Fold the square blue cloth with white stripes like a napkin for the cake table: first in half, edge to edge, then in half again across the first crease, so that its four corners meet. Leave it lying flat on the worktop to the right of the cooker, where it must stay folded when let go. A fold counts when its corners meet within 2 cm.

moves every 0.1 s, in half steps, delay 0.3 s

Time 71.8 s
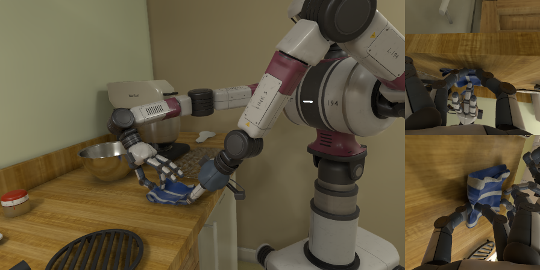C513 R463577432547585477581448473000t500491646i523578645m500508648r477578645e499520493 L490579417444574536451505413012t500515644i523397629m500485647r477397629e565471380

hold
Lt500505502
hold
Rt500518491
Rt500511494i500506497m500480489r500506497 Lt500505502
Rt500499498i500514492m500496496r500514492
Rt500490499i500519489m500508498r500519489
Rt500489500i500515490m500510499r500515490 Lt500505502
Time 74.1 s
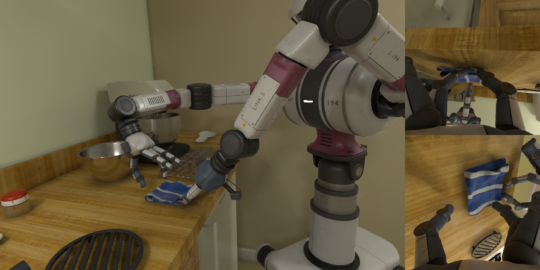C513 R458569434531592477580462453076t500453645i523602629m500546646r477602629e497511505 L488579417443574536451505413014t500517645i523397629m500485647r477397629e565472378

R503494503512562513500e502470535
R502496501512562513500
R502498499512562511500
R503498497513562509500e505472494
R503502497512564505500
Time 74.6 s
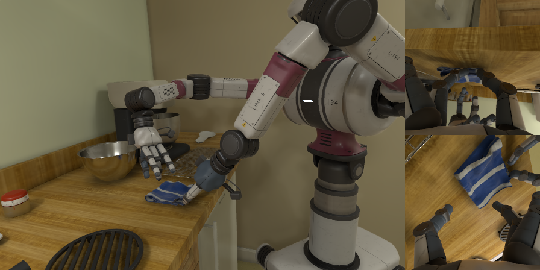C513 R459567434506597477546477414077t500452645i523602629m500547646r477602629e497503515 L488579417443574536451505413014t500517645i523397629m500485647r477397629e565472378

R501506498511564503500
R501508498511564501500e503488470
R503510495511564501500e504494463
R503514495511562501500e503498461
R501514496511560501500 Lt500504502
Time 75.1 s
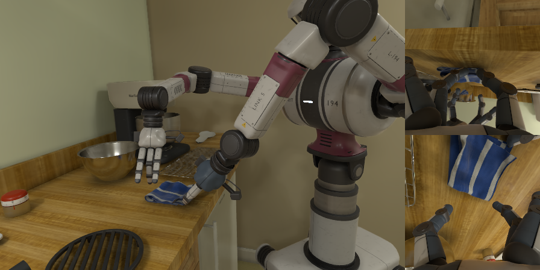C513 R459567434490599490492489401077t500452645i523602629m500547646r477602629e498497510 L488579417443574536451505413014t500517645i523397629m500485647r477397629e565472379

R501512496508554500500
R501508496506546500500
R501506498506536500500
R500506500506526500500
R500512500504512501500
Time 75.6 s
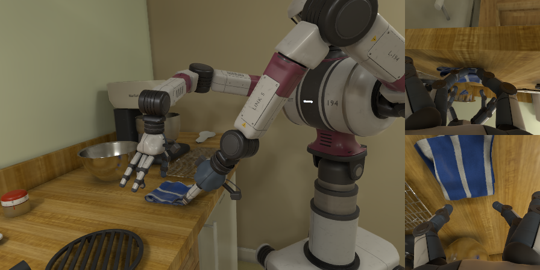C513 R460570433489599505442497419077t500452645i523602629m500547646r477602629e499497500 L488579417443574536451505413014t500517645i523397629m500485647r477397629e565472379

R500518500504500501500
R502522501504494501500
R504522501502494501500 Lt500504501
R502520501502494501500
R502518501502494501500e497512497
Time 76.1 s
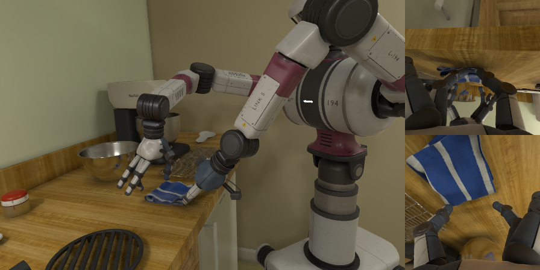C513 R460573433489599511431501428077t500452645i523602629m500547646r477602629e500498497 L488579417443574536451505413014t500517645i523397629m500485647r477397629e565472379

Re496514501
R500504500
hold
hold
R501502498502496499500 L497506497
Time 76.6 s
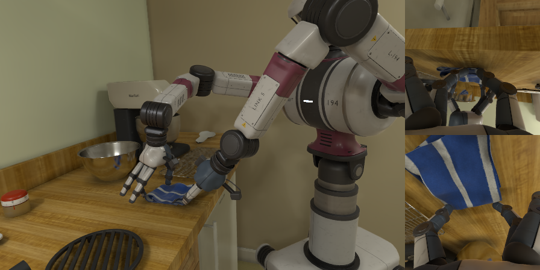C513 R461577434488598512434501425077t500452645i523602629m500547646r477602629e499500497 L488579417443574536451505413014t500517645i523397629m500485647r477397629e565472378

R501502498502492499500 L492506494
R503504497500490500500 L489504493
R501504498500490500500 L491504492
L492504494
L492504494
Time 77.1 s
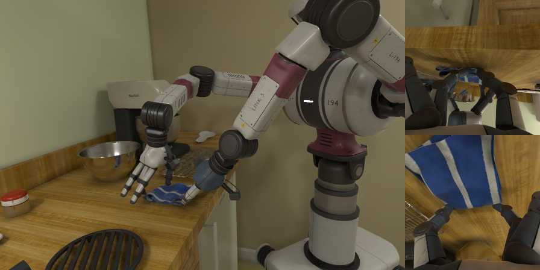C513 R462578433487598512437502422077t500452645i523602629m500547646r477602629e499500497 L487579416443574536451505413014t500517645i523397629m500485647r477397629e565473376

L494504493
Lt500503501
hold
hold
R496490501501504498500 L506502498
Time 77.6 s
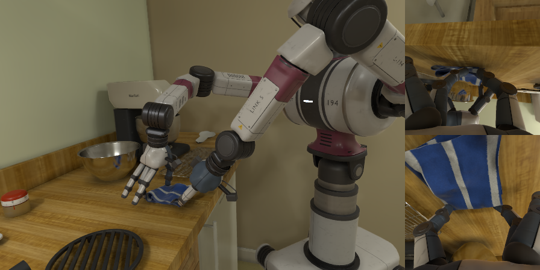C513 R462578433487598512439502421077t500452645i523602629m500547646r477602629e499500497 L485579415443574536451505413014t500517645i523397629m500485647r477397629e565475373

R492478502501510498500t500504500m500496500 L514502498
R494474500501518498500t500507500i500499501m500490500r500499501 L516500499t500502501
R497478497497526497500t500513499i500495505m500481498r500495504 L518502503
R501480489493536498500t500519498i500494505m500473496r500494505 L514502506t500500501
R504482484491544498500t500498500i500501499m500506500r500502499 L513504509t500499500
R508490479492552500500m500514502 Lt500498500
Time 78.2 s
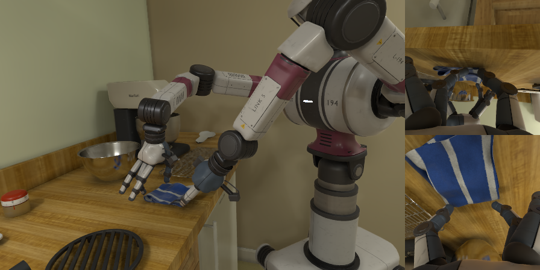C513 R461574433490599514432504427067t500456645i523602630m500540646r477602630e500498495 L488579415444574536451505413016t500519646i523397629m500485647r477397629e566472376

R512496476494558500500e503506482 L505504503
R511500474496562501500 Lt500497499
R511502474498564501500i500501499 Lt500497499
R511504474500560500500 Lt500497499
R510504476500556500500t500499500 Lt500497499
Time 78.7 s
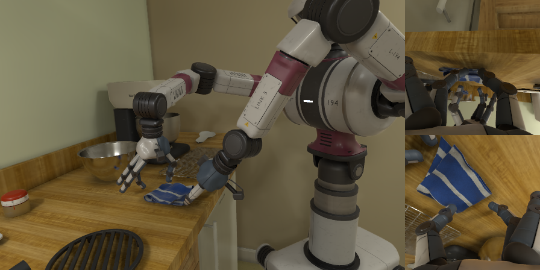C513 R463571428497599510406500465066t500457645i523602630m500541647r477602629e501498491 L490579416443574536451505413016t500519646i523397629m500485647r477397629e565470379

R507508481499548498500
R506510486496538495500e501518489 Lt500498499
R503514491496526495500
R501514496496516495500
R501516498497508497500
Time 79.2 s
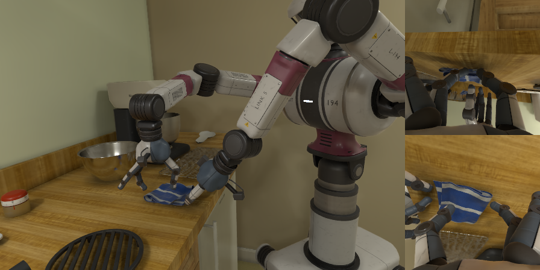C513 R465572422503599510401501515068t500456645i523602629m500542647r477603629e503500484 L490579416444574536451505413013t500516645i523397629m500485647r477397629e565471379

R501518498
R500518500
R500516500
R500512500 Lt500501500
hold
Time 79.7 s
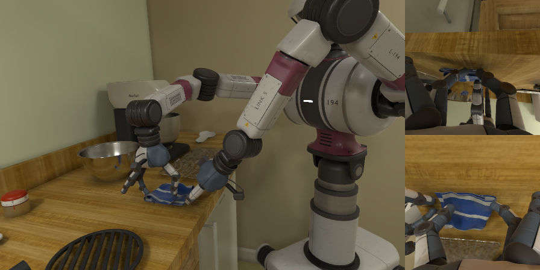C513 R466576421507600507403505525068t500456645i523602629m500542647r477603629e503503484 L490579416444574536451505413013t500515644i523397629m500485647r477397629e565471379

hold
Lt500501501
hold
L493504498t500501501
R500500500 L487506498
L479506500t500502501
L476506503t500504501
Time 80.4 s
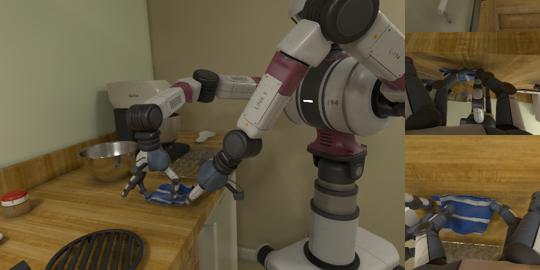C513 R466578421507600507403505525068t500456645i523602629m500542647r477603629e503504483 L490579416444574536451505413013t500516645i523397629m500485647r477397629e565471378

L477506507
L483506507t500505502
L491504505t500506502
hold
Lt500506502
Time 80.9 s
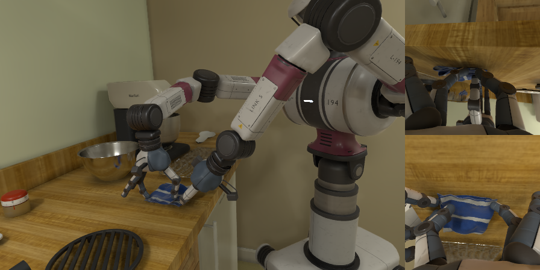C513 R466578421507600507403505525068t500456645i523602629m500542647r477603629e503504483 L485579417444574536451505413011t500514644i523397629m500485647r477397629e564475375

hold
R500498500501500502500
R500490500502500506500
R501482498503500510500 Lt500506503
R502476493503500511500
R503476491503500511500 L498506499
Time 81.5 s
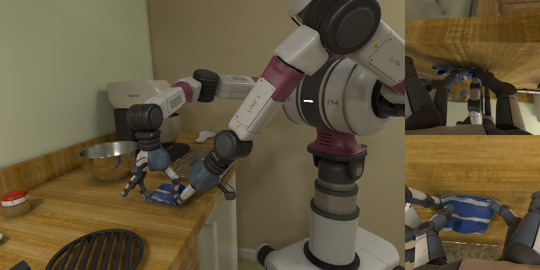C513 R466578421506600507403504525068t500456645i523602629m500542647r477603629e503503484 L485579417444574536451505413013t500516644i523397629m500485647r477397629e564475375

R504484486503500511500
R505494482503500510500
R504504484503500510500
R502510491503500510500
R499514498502500508500 Lt500506502
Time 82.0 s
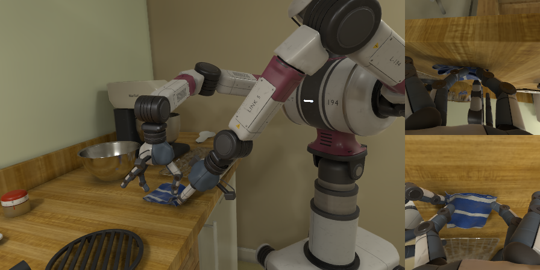C513 R467573419495599510403493525068t500456645i523602629m500542647r477603629e505497482 L484579417443574536451505413013t500516645i523397629m500485647r477397629e564475375

R496514501502500508500e499504502
R494512500502500508500
R494510500502500508500 Lt500506501
R494508502
R496506501501500502500
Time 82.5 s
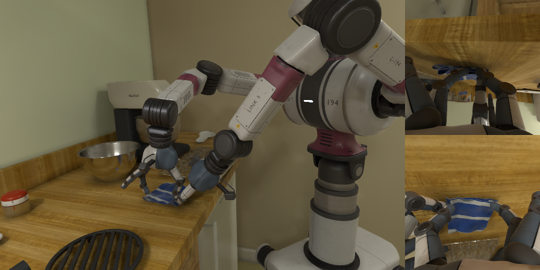C513 R467575418487598513404485525068t500456645i523602629m500542647r477603629e505498481 L484579417443574536451505413013t500516645i523397629m500485647r477397629e564475375

Lt500506502
Lt500506502
hold
hold
hold
Rt500499500
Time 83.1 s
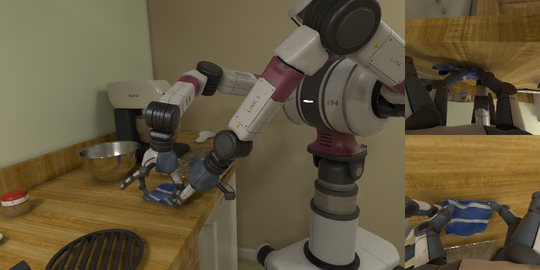C513 R466576418484598513405482525069t500455645i523602629m500542647r477603629e505498480 L484579417443574536451505413013t500516644i523397629m500485647r477397629e564475375

R498502501
hold
R498502499
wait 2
R498494501
R498486501501500502500 Lt500506503
R494480500
R492482500501500502500
R486490502 Lt500506502
R482498503501500502500
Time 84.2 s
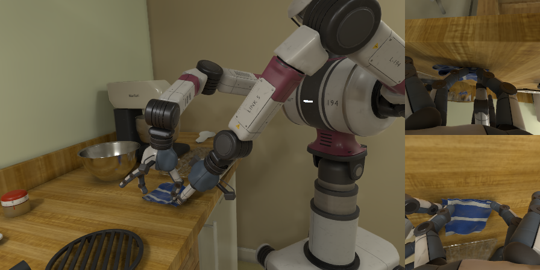C513 R466574418484598514405481525069t500455645i523602629m500542647r477603629e505496480 L484579417443574536451505413013t500516645i523397629m500485647r477397629e564475375

R486508502
R494514500501500504500
R498518499
R502516499
R505510503
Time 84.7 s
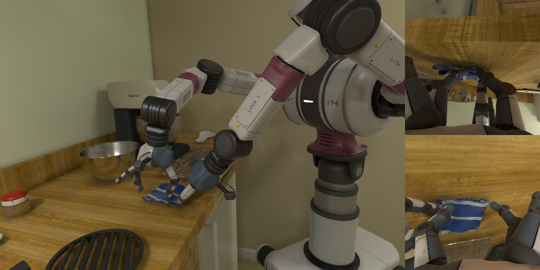C513 R463574418482597514405479525069t500455645i523602629m500542647r477603629e506496480 L484579417443574536451505413013t500516645i523397629m500485647r477397629e564475375

R510504505
R512502507
R512502505e496498514
R505500503500500500500
hold
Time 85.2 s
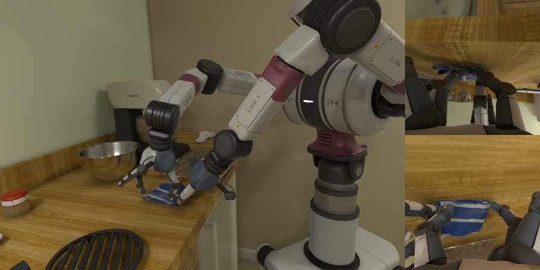C513 R465576419481597514406478525069t500455645i523602629m500542647r477603629e505496481 L484579417443574536451505413013t500516645i523397629m500485647r477397629e564475375

R500502500 Lt500506501
R500502500
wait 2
Rt500501500 L500502500
L502498499
L504496499
L507494496t500503502
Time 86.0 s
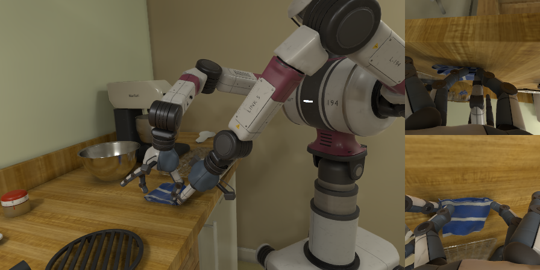C513 R466576420481597514406478525069t500455645i523602629m500542647r477603629e505496482 L484579417443574536451505413014t500517644i523397629m500485647r477397629e564475375

L517492495t500498500
L525494493t500496499
L529498491t500496499
L527500492t500497499
L517500493
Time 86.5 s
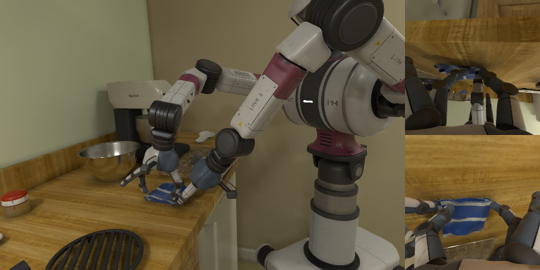C513 R466576420481597514406478525069t500456645i523602629m500542647r477603629e505496482 L487578416444574536451505413018t500521646i523397629m500485647r477397629e566472376

hold
L502502499
hold
hold
R504500501
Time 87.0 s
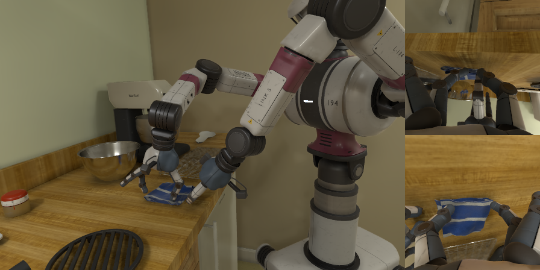C513 R466576420481597514406478525069t500456645i523602629m500542647r477603629e505496482 L492577415444574536451505413014t500517645i523397629m500485647r477397629e567469377

R507498502t500499500
R507492502t500499500
R504486501
R501474502
R497466503499500496500
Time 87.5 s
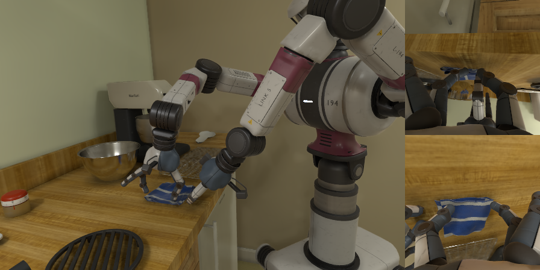C513 R467575420481597514406478524069t500456645i523602629m500542647r477603629e505495483 L492578415444574536451505413014t500517645i523397629m500485647r477397629e567469377

R492460502498500492500
R490464503498500492500
R492478502498500494500
hold
hold
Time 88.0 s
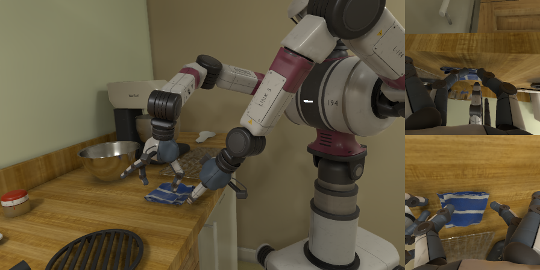C513 R466567421484598513405481525069t500455645i523602629m500542647r477603629e505491484 L492577415444574536451505413014t500517645i523397629m500485647r477397629e567469377

hold
hold
hold
R502500499
hold
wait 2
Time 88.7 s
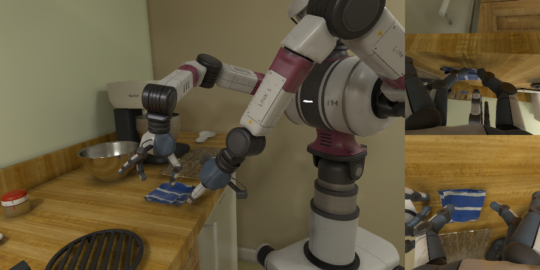C513 R465565421486598513405483525069t500455645i523602629m500542647r477603629e505491485 L492578415444574536451505413014t500517645i523397629m500485647r477397629e567469377

R502500499t500508500m500492500 L507498496t500508500m500491500
R504500499t500512500m500488500 L516496489t500516500m500483500
R505500496t500512500m500488500 L524492482t500523500m500476500
R507500496t500512500m500488500 L530490476t500521500m500479500
R511502495t500512500m500487500 L535486469
R514502492t500512500m500487500 L535482464
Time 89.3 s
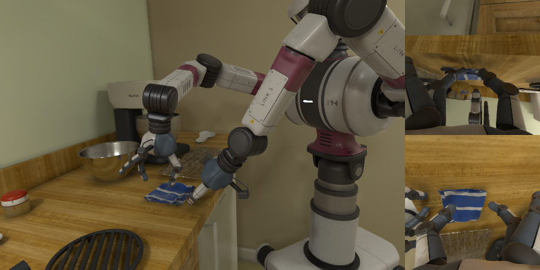C513 R466565421486598512405483525054t500462645i523602629m500534647r477603629e505491484 L494577413444574536451505413034t500526645i523397629m500474647r477397629e569467377

R518504490499500498500t500512500m500494500e499506496 L531482466
R518506490t500505500m500495500 L526482469
R518508490499500498500t500505500 L518486476
R521510487499500498500t500503499i500499501m500492498r500499501 L511490482
R521512487t500503500i500501500m500498500r500500499 Lt500501500
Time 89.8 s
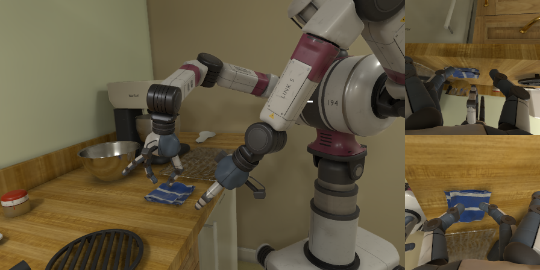C513 R470566418486598512404484525023t500478645i523602629m500519647r477603629e505491484 L503573405443574536451505413068t500543645i523397629m500457647r477397629e577462369

R522514489499500498500r500500499
R520516490r500501499
R518516490499500498500
R517514489m500501500
R514514492499500498500
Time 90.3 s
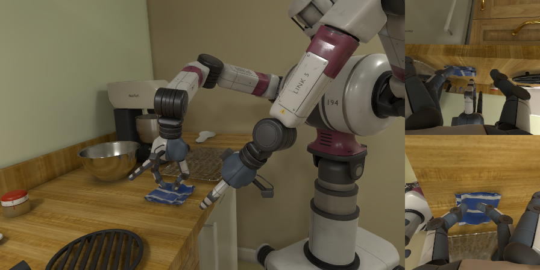C513 R475569416488599512404485525015t500482645i523603629m500515647r477602629e506492482 L505571402444574536451505413069t500544645i523397629m500457647r477397629e580462365

R509518495
R504524499
R500524500
R496520501e496516499
R494512502e495514504
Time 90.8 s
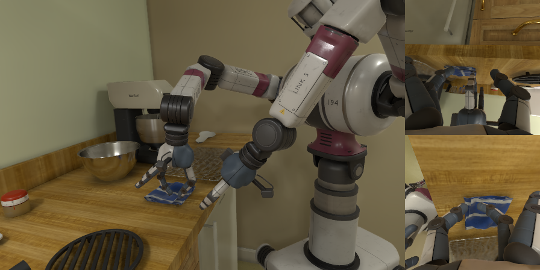C513 R479574413489599512404486525016t500482645i523601630m500516647r477603629e506494480 L505571402444574536451505413069t500544645i523397629m500457647r477397629e580462365

R494508502
hold
hold
hold
R494500502
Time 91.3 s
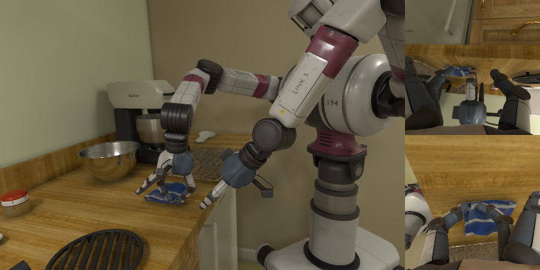C513 R478578414489599512404486525016t500482645i523601630m500516647r477603629e506496480 L505571402444574536451505413069t500544645i523397629m500457647r477397629e580462365

R490498503
R489496503
R490496503499500498500
R490496503
R490496503499500498500
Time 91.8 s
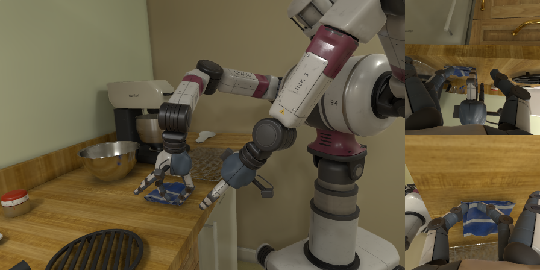C513 R476577414489599512404486525016t500482645i523601630m500516647r477603629e505496480 L505571402444574536451505413069t500544645i523397629m500457647r477397629e580462365

R490496503499500498500
R492498502499500498500
R494500502499500498500
R496500501499500498500
hold
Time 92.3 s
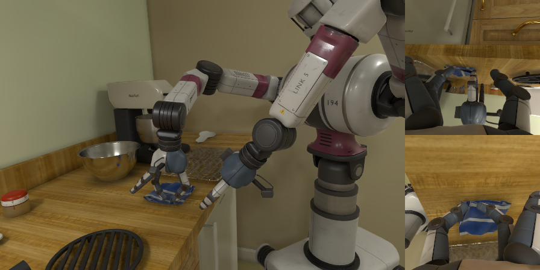C513 R474576415491599511404488525016t500482645i523601630m500516647r477603629e505497480 L505571402444574536451505413069t500544645i523397629m500457647r477397629e580462365

hold
R500500500
hold
Rt500504500i500501499m500495500
R502500499t500505500m500494500
R506500498t500505500m500494500
R508500498t500505500m500494500
R508500498t500505500m500494500
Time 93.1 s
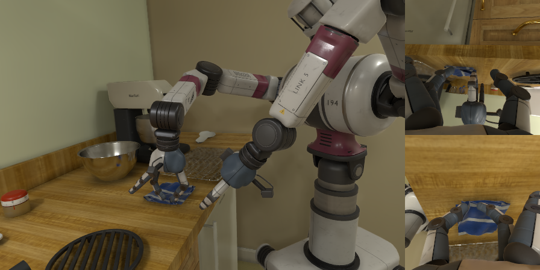C513 R473576415492599511404489525012t500484645i523601631m500514647r477603629e505497481 L505571402444574536451505413069t500544645i523397629m500457647r477397629e580462365

R508500498t500505500m500494500
R506500498t500505500m500494499
R504500499t500506500m500493499
Rt500507499
Rt500505498m500492497r500499501
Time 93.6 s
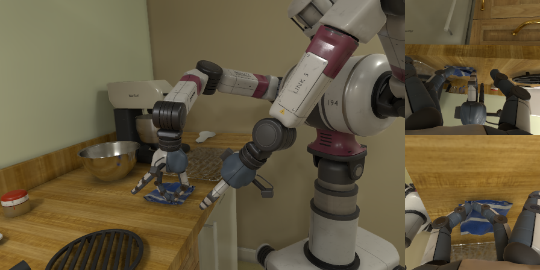C513 R475576414492599511404489525000t500490646i523601631m500507648r477603629e505497480 L505571402444574536451505413069t500544645i523397629m500457647r477397629e580462365

Rt500510495i500499500m500484493r500495504
R502500501t500514493i500496503m500478489r500494505
R506500500t500515493i500494505m500478489r500494505
R511498501i500495504r500494505
R513498502i500496503r500494505
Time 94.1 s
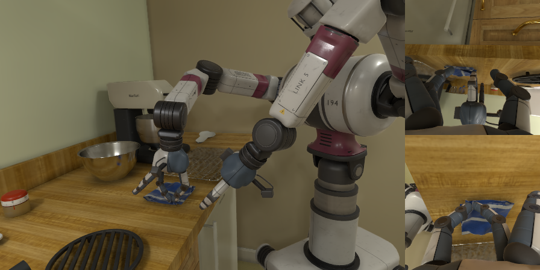C513 R476576414492599511404489525000t500491646i523597634m500506649r477599632e505497481 L505571402444574536451505413069t500544645i523397629m500457647r477397629e580462365

R512498505r500493505
R510500505i500497502r500493504
R507500504r500494504
R505500503r500494504
Ri500499501r500494504
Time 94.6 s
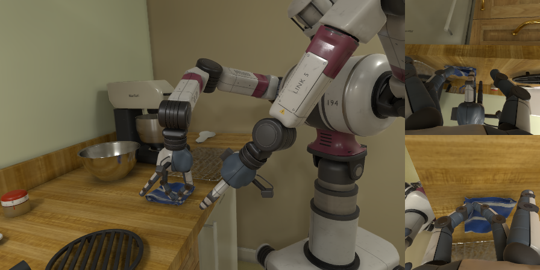C513 R479576415492599511404489525000t500492646i523590639m500507649r477589639e505495482 L505571402444574536451505413069t500544645i523397629m500457647r477397629e580462365

Ri500498501r500497502
Ri500499500
R500500500r500501499
Rt500513494i500505497r500502499
R502500499t500508496i500505497m500485492r500506496
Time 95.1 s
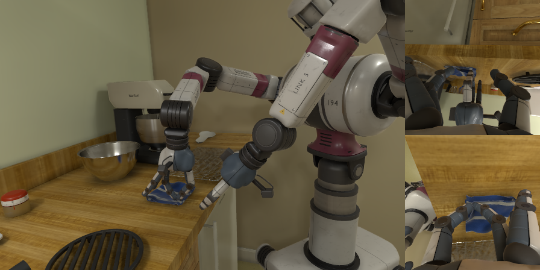C513 R479576416492599511404489525000t500492646i523585642m500507649r477584643e505494482 L505571402444574536451505413069t500544645i523397629m500457647r477397629e580462365

R504500499t500498498i500510493m500498496r500510494
R506498498t500491499i500512491m500508497r500515489
R506498498t500490500m500509498r500513490
R506496498t500490500m500509499r500507494
R506494498t500496500m500505500r500504496
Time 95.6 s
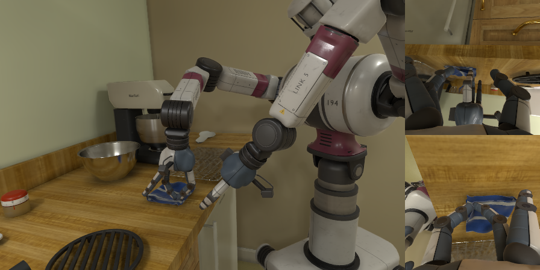C513 R480576415492599511404489525001t500490644i523592638m500508647r477594637e505494482 L505571402444574536451505413069t500544645i523397629m500457647r477397629e580462365

R504488499i500504497m500501500
R502480499i500504497m500500501
R500472500i500504496e499494504
R498468499i500503497
R496466501i500504496
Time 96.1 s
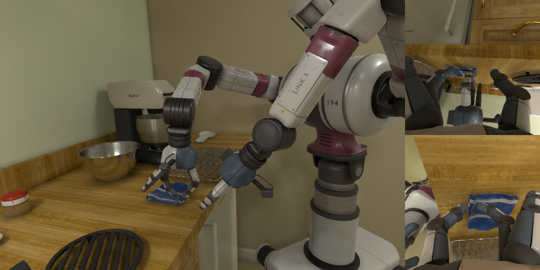C513 R481573415492599511404489525017t500482645i523599632m500516646r477602629e506492482 L505571402444574536451505413069t500544645i523397629m500457647r477397629e580462365

R498468501i500504496
R500480500
R500494500
hold
hold
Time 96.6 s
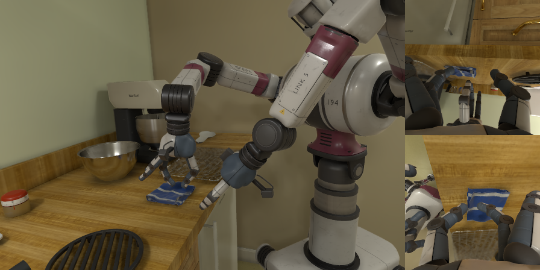C513 R481565415492599511404489525017t500482645i523599632m500516647r477602629e506489484 L505571402444574536451505413069t500544645i523397629m500457647r477397629e580462365

R494502502
R489504503501500504500i500504496
R479512506502500508500
R473520506503500510500
R473526506503500511500
R478528502503500511500i500504496
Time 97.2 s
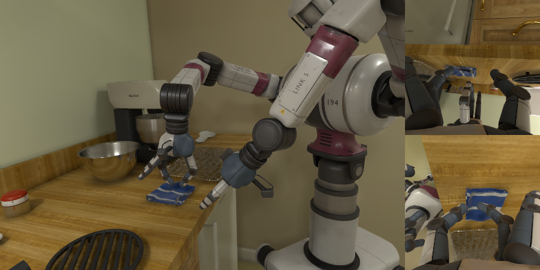C513 R479566416490599511404487525017t500482645i523598633m500516647r477602629e506490483 L505571402444574536451505413069t500544645i523397629m500457647r477397629e580462365

R486528502503500510500
R496524501502500506500
R506516498501500504500
R511508495i500504496
R515504493501500502500e501502502
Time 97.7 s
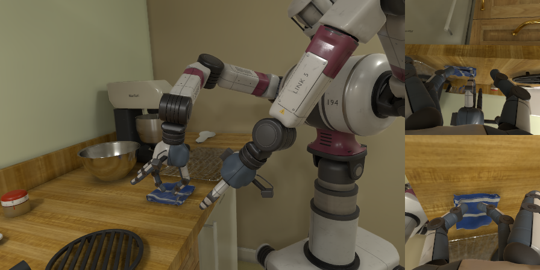C513 R473573417481597514405478524017t500482645i523598633m500516647r477603629e506492481 L505571402444574536451505413069t500544645i523397629m500457647r477397629e580462365

R515506495501500502500
R512508498501500502500
R508510498i500504496
R506510498
R504510499
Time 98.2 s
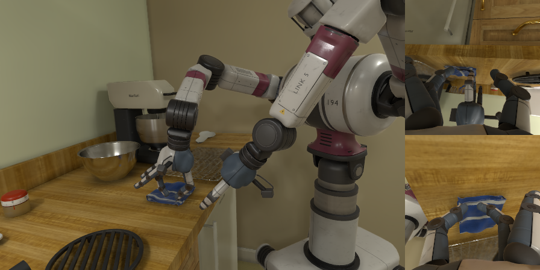C513 R476575416479597515406476524017t500482645i523598633m500516647r477603629e507493480 L505571402444574536451505413069t500544645i523397629m500457647r477397629e580462365

R502506499
Ri500504496
hold
hold
hold
